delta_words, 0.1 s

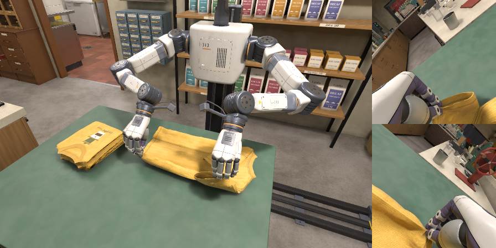R -175 543 584, -6 98 -17, -36 -18 -92, 0, tips 16 42 124, 22 53 127, 2 47 124, -13 47 122, -27 49 109. L 95 495 438, -6 99 -13, 37 15 92, 0, tips 16 -40 125, 21 -51 126, 5 -49 127, -13 -47 121, -28 -49 109. Base. Camera 592, 0 58 82, 100 0 0

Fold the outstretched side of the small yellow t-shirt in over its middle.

R right 2 up 5 away 6 tipnear 2 tipleft 1t506543473i496471485m503490494r500500500l500500500 L right 8 up 11 away 19 tipnear 2 tipleft 1 open 1t506455472i497527487m500514491r500500500l500500500
